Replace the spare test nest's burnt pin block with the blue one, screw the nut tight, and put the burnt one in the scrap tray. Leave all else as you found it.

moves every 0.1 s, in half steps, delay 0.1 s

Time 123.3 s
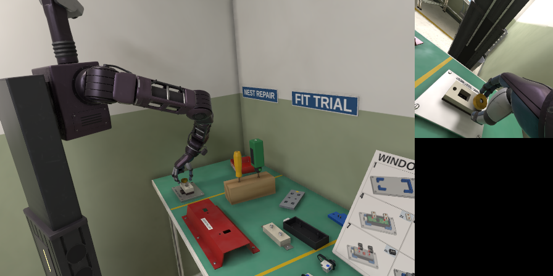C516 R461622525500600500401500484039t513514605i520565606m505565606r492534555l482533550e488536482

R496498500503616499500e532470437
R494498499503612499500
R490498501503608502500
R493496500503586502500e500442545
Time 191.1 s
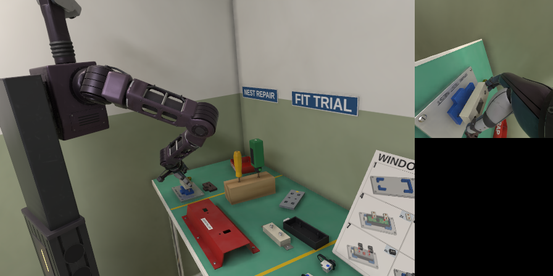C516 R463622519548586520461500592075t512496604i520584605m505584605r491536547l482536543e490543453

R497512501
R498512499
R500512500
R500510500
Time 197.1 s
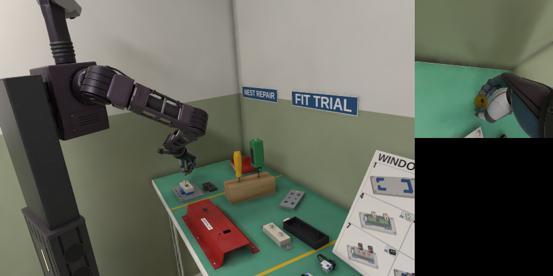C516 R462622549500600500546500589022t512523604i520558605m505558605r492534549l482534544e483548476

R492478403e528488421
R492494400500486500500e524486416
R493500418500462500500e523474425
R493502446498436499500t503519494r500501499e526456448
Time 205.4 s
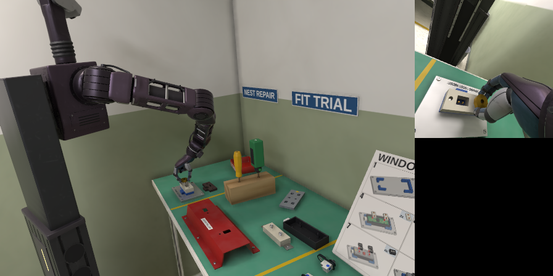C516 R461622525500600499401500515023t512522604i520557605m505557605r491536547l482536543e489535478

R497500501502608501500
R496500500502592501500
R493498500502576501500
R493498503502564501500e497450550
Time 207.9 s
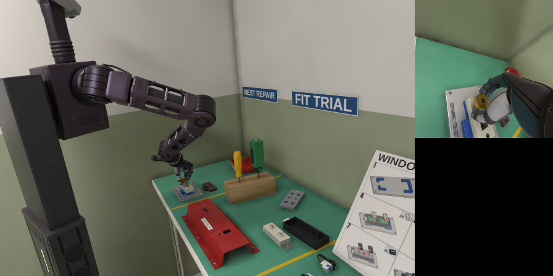C516 R460622525500600500538500593037t514515605i520565605m505564606r491535548l482535544e491537466

R497498501500380500500r500501504l500500502
R497498501498380499500r500500504
R499498502498380499500r500500503l500500501
R499498502498382499500l500500501
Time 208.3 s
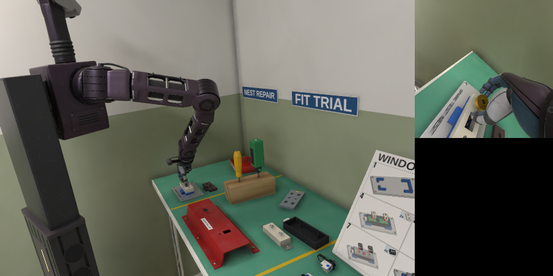C516 R460622525501600501456500590038t513514605i520565605m505565606r492534553l482534548e494526471

R499498502500380500500r500500501l500500501e481506549
R497498501499380502500r500500501l500500501e476530542
R498500499497382498500e472546537
R500500500498382496500
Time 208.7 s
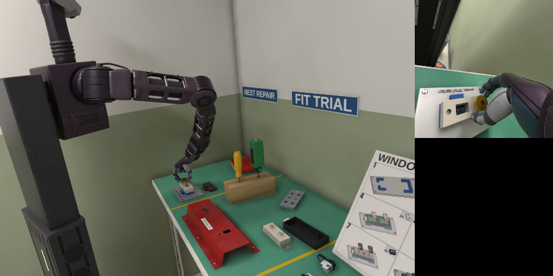C516 R460622525500600501404500528038t513514605i520565605m505565606r491534555l482534549e490526481

R499500502499382497500e457536558
R496498502498380499500
R494500501498380499500
R496500502499382497500
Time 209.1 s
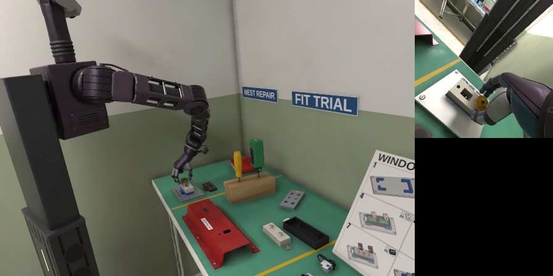C516 R460622524500600501415501448038t513514605i520565605m505565606r492534556l481534549e482533491

R496500502499380497500
R496498502499382497500
R494498501498382499500
R494500501500380500500
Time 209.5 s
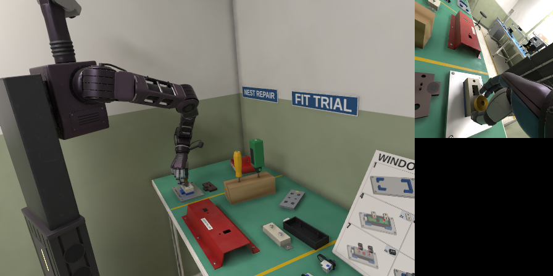C516 R461622524500600501480501402038t513514605i520565605m505565606r492534556l481534549e474531503

R494500501500380500500
R496498500501382498500
R497498501501382498500e489478517
R497500501500382500500e504486500
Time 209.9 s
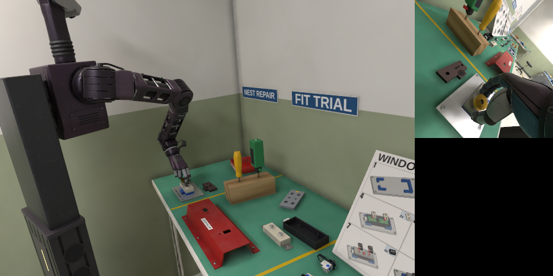C516 R460622525500600501560501420038t513514605i520565605m505565606r492534556l481534549e469526510

R497500501500382500500e513494491
R498498499501386498500e527500476
R497498501501400498500e537510464
R497500501500420500500e541512457
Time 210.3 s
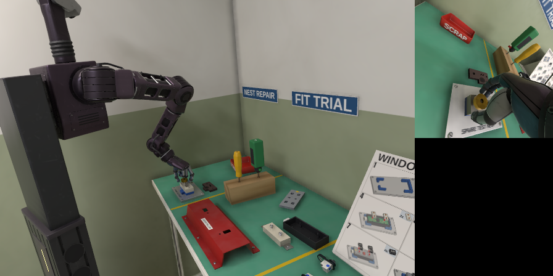C516 R460622525499600500599501489038t513514605i520565605m505565606r492534556l481534549e471524508

R497500501500454500500
hold
R497500501503498499500
hold
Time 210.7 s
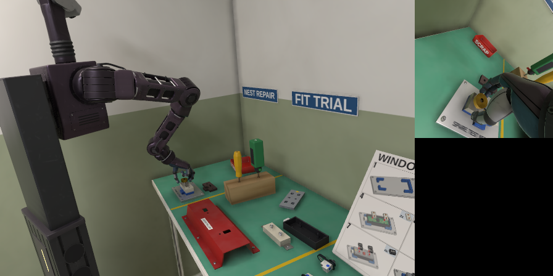C516 R460622524500600499596501527038t513514605i520565605m505565606r492534556l481534549e476526503

hold
hold
hold
Rt500506500i500494500m500494500l501499501
R499500502t500512500i500488500m500487500e505506492
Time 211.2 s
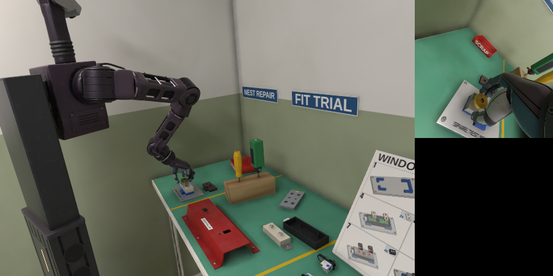C516 R460622525500600500596500527038t513514605i520564605m505565606r492534556l482534549e476526503

Rt500512500i500488500e507510488
R500498500t500504499i499498499m500499499
Rt501509497i499497498m500498497r500500498l500500498
Rt501516494i498494497m500495496
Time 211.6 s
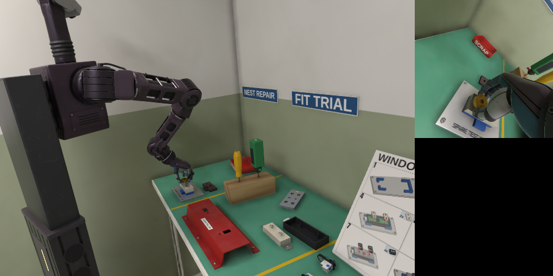C516 R460622525499600500596500527025t513520605i520558606m505558606r492534556l482533550e477527501

R497500501500504500500t501516495r500500497l501500498
R499498502500528500500t501514496i499491498m500493498l501500498
R500498500500558500500t501511498i499493499m500494499r500500498e489514507
R500498500498588499500r500500498l500500498e477508521
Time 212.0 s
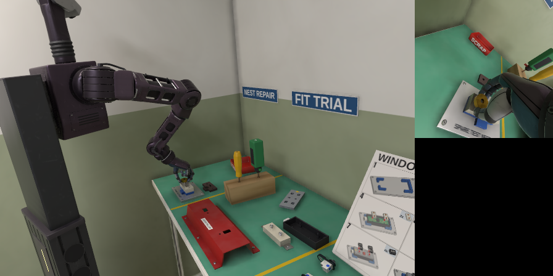C516 R460622525499600500599501515023t512522604i520558605m505558605r492534553l483533547e477528501

R498498499498608499500t502512497r500500498l500500498e470504529
R497498501500618500500t502514496r500500498e472506525
R498500499500620500500t503516495i499493498r500500498l500501498e482508514
R498500499500618500500t503517495i499492498m500493498r500500498e491512504
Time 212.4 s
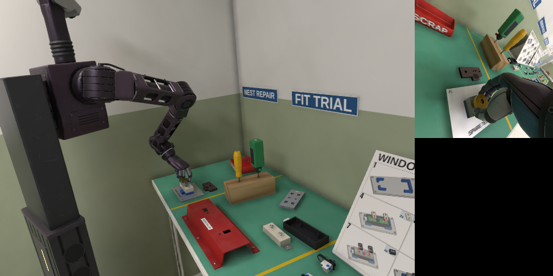C516 R460622525500600501582501443023t512521604i520557605m505557605r492534550l482533545e472529506

R498498499500616500500t503518495m500493497r500501498e500512496
R498498499499618502500l500501499
R498500499499620502500r500501499
R499500497500620500500e524518465
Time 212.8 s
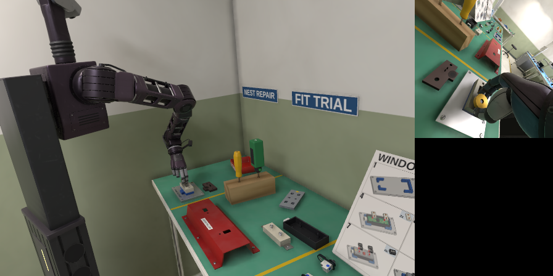C516 R460622525500600500514500401023t512522604i520557605m505557605r492534548l482534544e472532505

R499498497500618500500
R499498497500618500500r500501499l500501499
R499500497502618501500
R499500497502620501500
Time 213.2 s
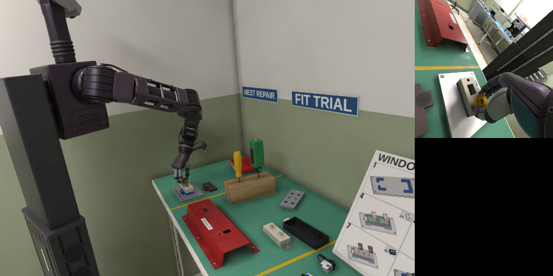C516 R460622525501600500436500423023t512521604i520557605m505557605r492535548l482535543e477536497

R499498497500612500500
R497498498500588500500
R497498498500558500500
R497498498502542501500
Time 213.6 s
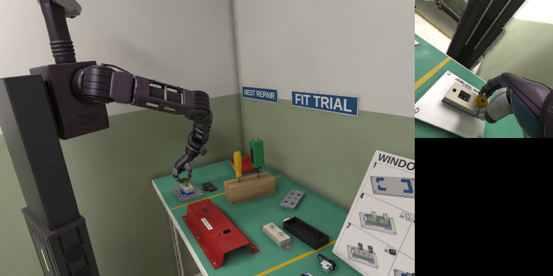C516 R460622525501600499401500483023t512522604i520557605m505557605r492535547l482536543e486536483

R497498498503538499500
R497498498503538499500
R497498498500538500500t505518495r499501499
R497498498500540500500
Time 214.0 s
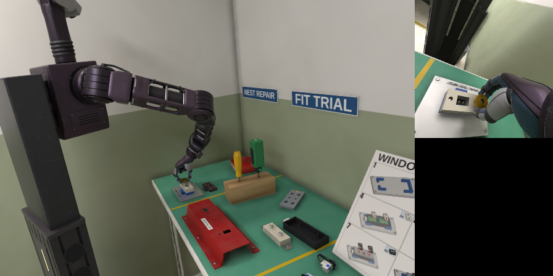C516 R461622525500600500401500511023t512522604i520557605m505557605r492536547l482536543e489536476

R497498498500540500500
R497498498500538500500
R497498498501538498500
R497498498501538498500
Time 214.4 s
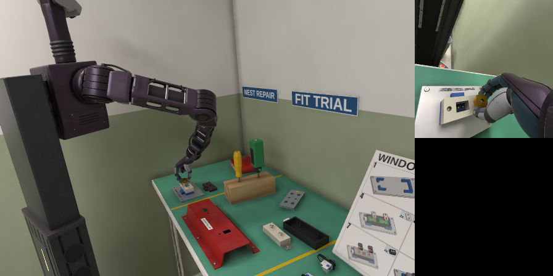C516 R461622525500600499408500538023t513522604i520558605m505557605r491536547l482536542e491535471

R497498498503542499500
R494500499500558500500
R491500499500576500500
R493496500502578501500e501428562
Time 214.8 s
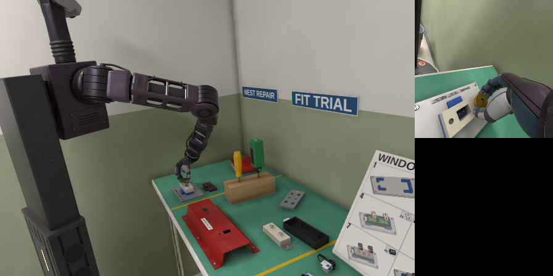C516 R461622525500600499427501568023t514522604i520558605m505557605r491536547l482536542e493531468

R496496500502562501500e498458541
R498498499499546497500m500495499
R497498498499536497500e500500500
R496498500501534498500
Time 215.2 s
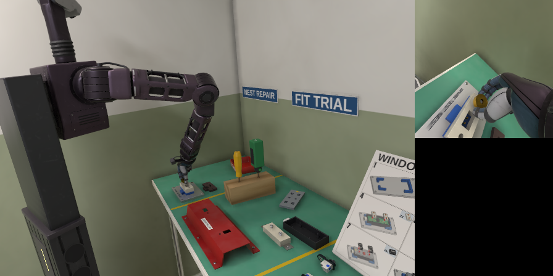C516 R461622525500600500461500592023t514521605i520557605m505557605r491536547l482536542e493522476

R496498500500536500500t502518495m500494498e500512493
R496498500500540500500
R494498501500564500500e500538469
R494498501500594500500e494574445
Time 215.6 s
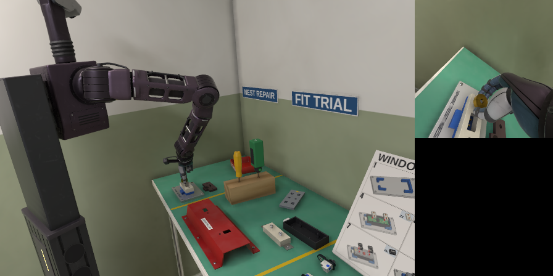C516 R461622525499600500488500599023t513521605i520557605m505557605r491536547l482536542e493524475

R496498500498614499500e481598443
R498500499498616499500
R498500499499604497500e466570509
R497500501501584498500e470544529
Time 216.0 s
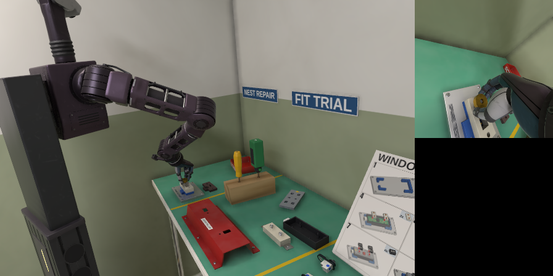C516 R460622525499600499560501580023t513522605i520558605m505557605r491536547l482536542e490540467

R497500501501552498500
hold
Rt502515495i499492498m499495498
Rt502512497i500494499m499496499
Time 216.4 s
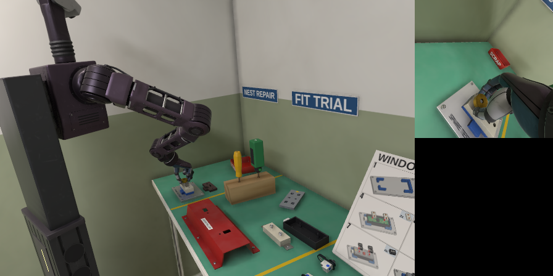C516 R460622525499600500582501558023t513522605i520558605m505557605r491536547l482536542e486546470

hold
Rt501507498i499496499m500498499
R499498502500498500500t500501500i499499500m501500500
R499498502500484500500t500498500i499502500m501502500
R497500501500458500500t500496500i500504500m500504500e518474490
R497500501500428500500t500493500i500507500m500507500r500500501l500500501
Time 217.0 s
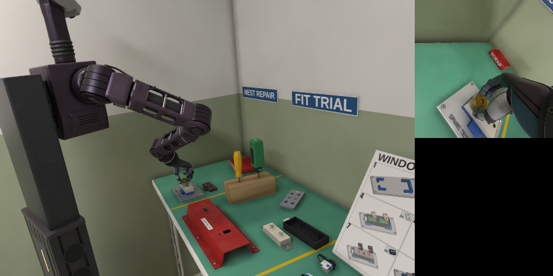C516 R460622525499600500579500561026t513520605i520559606m505558605r491536547l482536542e486545470

R499498502500404500500r500499503l500499503e531454462
R500498500500390500500t500496500i500503500r501497504l500498503e529456454
R498498499500382500500r500499504l501498505
R497498501500380500500l500499502
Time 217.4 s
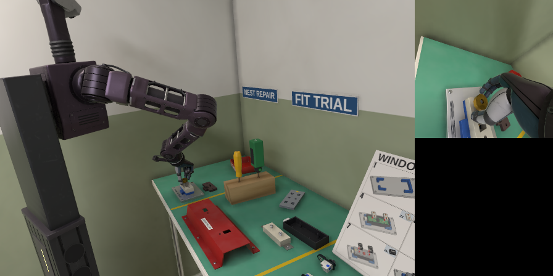C516 R460622525500600499530501595039t513514605i520565606m505565605r491535549l481535545e491537464

R498498503500378500500t499500500r500500502l500500501
R498498503499380502500r500500502l500500501
R499498502499380502500
R499498502499380502500r500500502e479482572
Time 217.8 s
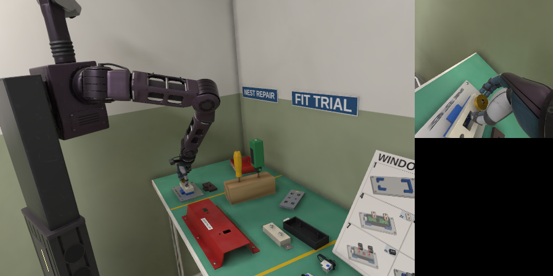C516 R460622525501600500449500586039t513513605i520565606m505565605r492534552l481534547e493526472

R497498501500380500500l501500501e476512553
R497500498498380499500r500500502e474534538
R498500499498380499500l500500501e468546539
R500500500498382499500l500500501e462548542
